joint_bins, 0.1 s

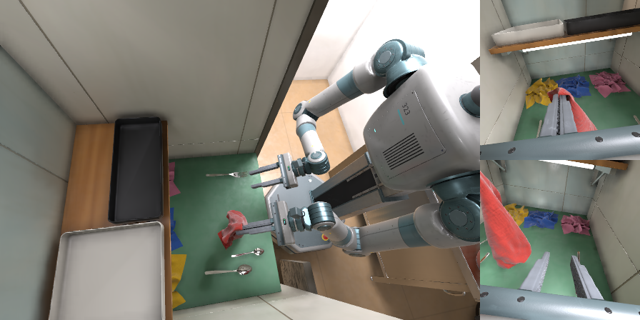R joints 15 16 -67 129 -35 -94 60, 497 -26 960, 86 0 -51, 0 -100 0, 46. L joints 3 4 -16 137 -13 -77 14, 592 174 1058, 90 0 -43, 0 -100 0, 2. Torso joints 848. Base. Camera 696 257 1850, -16 -38 -91, -98 13 12

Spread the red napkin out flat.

127 128 127 125 127 130 130 91 134 126 126 130 126 122 127 2 127 128 128 128
